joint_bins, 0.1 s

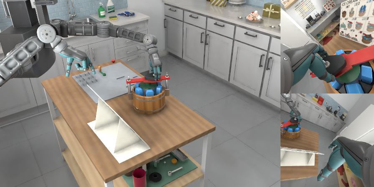R joints 95 96 -60 124 -83 85 -160, 399 -401 493, 0 0 -100, 98 18 0, 72, tips 15 -12 123, 16 105 124, 7 44 75, -10 40 66. L joints 83 21 -88 50 112 -57 -47, 698 95 222, -1 0 -100, -39 92 0, 70, tips 15 -3 124, 24 -88 125, 6 -88 125, -10 -43 56. Torso joints 478. Base. Camera 783 -1483 1035, -10 85 -51, 99 8 -6

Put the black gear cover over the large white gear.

128 128 128 128 128 128 128 190 128 128 128 128 128 128 128 128 128 128 128 128 128 128 128 128 128 128 128 224 128 130 128 128 125 128 128 125 128 128 128 130 128 128 128 128
